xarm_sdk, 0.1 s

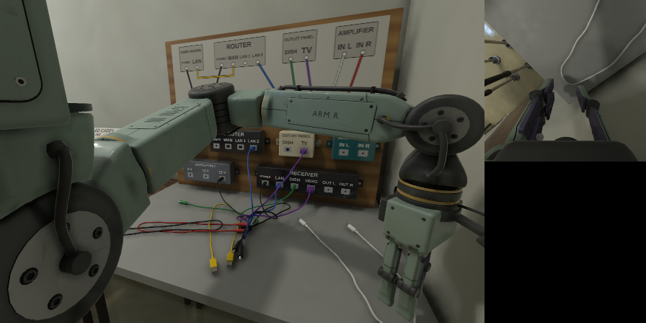R 487 -343 858, 0 0 -100, 76 -65 0, 40. Base. Camera 154 -213 1130, 90 35 -25, 35 -94 -2
arm.set_servo_cartesian([486.9, -342.8, 858.1, 179.9, -0.2, 49.6])
arm.set_gripper_position(283)
base.move(0.0, 0.0, 0.0)

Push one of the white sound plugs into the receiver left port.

arm.set_servo_cartesian([493.8, -339.3, 858.4, 179.9, -0.2, 49.4])
